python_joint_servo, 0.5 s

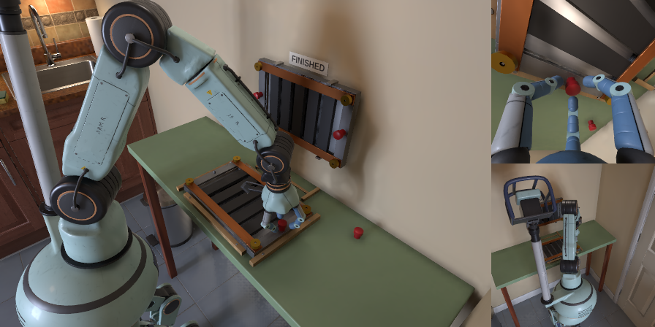R joints 37 16 119 21 33 -53, 355 -247 50, 16 1 -99, 99 -2 16, 36, tips 0 -26 147, 22 13 146, -23 13 146. Torso joints 252. Base. Camera -75 -644 677, 49 64 -59, 78 -62 -2
arm.servo_j([0.648, 0.276, 2.071, 0.374, 0.572, -0.923])
arm.gripper.move(0.036)
arm.move_thumb(0.000, -0.026, 0.147)
arm.move_index(0.022, 0.013, 0.146)
arm.move_middle(-0.023, 0.013, 0.146)
torso.move(0.252)
base.move(0.000, 0.000, 0.000)

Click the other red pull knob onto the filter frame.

arm.servo_j([0.707, 0.375, 1.833, 0.244, 0.759, -1.088])
arm.move_index(0.022, 0.014, 0.146)
